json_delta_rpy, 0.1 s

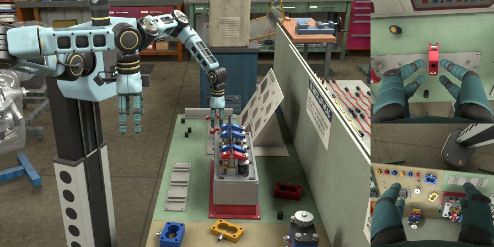R 330 -290 399, 0 0 -100, -44 90 0, 112, tips 19 -66 131, 19 66 131, -19 66 131, -19 -66 131. L 302 452 84, 0 -1 -100, 30 -96 1, 28, tips 19 22 131, 19 -22 131, -19 -23 131, -19 22 131. Base. Camera 896 -1171 831, -39 83 -40, 91 41 -2

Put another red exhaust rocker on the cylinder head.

{}
